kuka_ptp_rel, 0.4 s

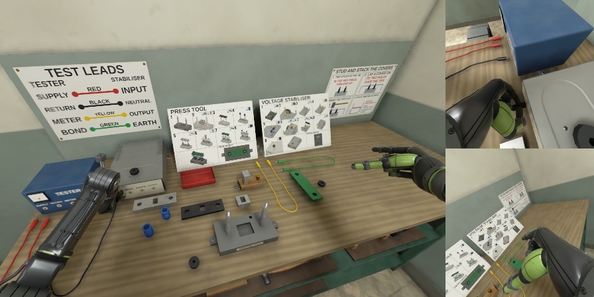R joints 58 91 -53 131 41 -48 132, 491 -331 315, 66 56 -50, 65 -76 0, 72, tips 15 -12 123, 15 106 124, 6 43 74, -10 40 66, -21 39 60. L joints 23 38 -10 90 15 -97 130, 514 457 25, 54 -12 -83, 38 -85 37, 0, tips 16 -36 105, 18 -57 108, 7 -45 62, -10 -43 56, -22 -42 51. Torso joints 468. Base. Camera 105 7 602, 80 8 -59, 9 -100 0

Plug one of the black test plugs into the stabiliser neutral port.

R: PTP_REL {A1 -0.01, A2 0.07, A3 -0.01, A4 0.02, A5 0.00, A6 0.06, A7 0.03}
R: GRIP(71.2)
L: PTP_REL {A1 0.42, A2 -0.12, A3 -0.12, A4 -0.49, A5 -0.09, A6 0.11, A7 -0.17}
